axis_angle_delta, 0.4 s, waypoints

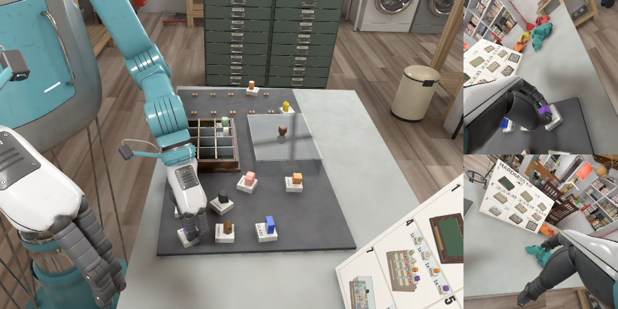R 484 -190 294, 0 0 -100, 100 0 0, 96, tips 15 -12 123, 21 106 124, 4 106 125. L 428 61 46, 0 0 -100, -89 46 0, 17, tips 15 -30 124, 22 -62 125, 4 -63 125. Base. Camera 721 -289 584, -40 68 -62, 85 52 2

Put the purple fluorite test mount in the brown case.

right position: 0.0 0.0 -0.1
left position: -0.7 3.1 6.0; rotation: 0.01 0.03 1.00 7.5; gripper: 0.3; thumb: 0.1 -1.0 -0.2; index: 0.0 0.7 -0.2; middle: 0.0 0.2 -0.1
base: 0.0 0.0 0.0
